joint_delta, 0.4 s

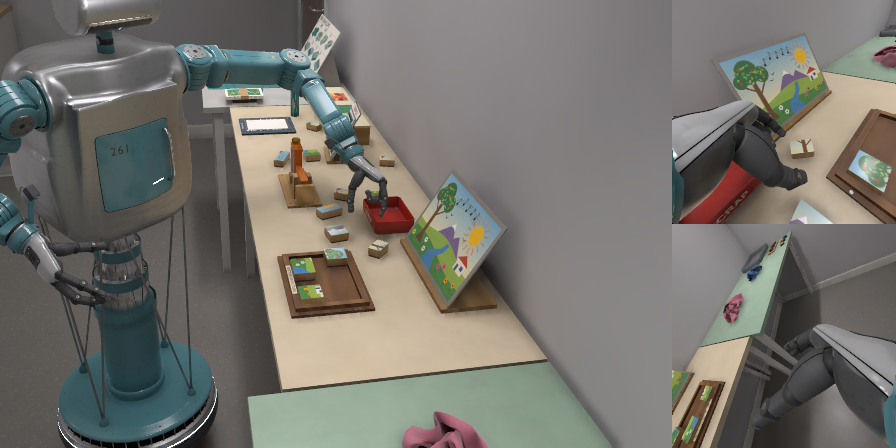R joints -21 24 28 142 55 -63 79, 385 -275 156, 44 82 -36, 71 -56 -41, 96, tips 15 -12 123, 21 106 124, 4 106 125. L joints 72 76 -86 101 53 -27 81, 549 376 100, 22 -48 -85, -91 -42 0, 41, tips 15 -8 124, 15 -85 126, 6 -43 74. Torso joints 298. Base. Camera 1398 -843 842, -54 70 -47, 78 63 3

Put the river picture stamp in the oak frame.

R500500500500499500501500 L411635533595278448829501t500500500i500500500m500500500 B500500500
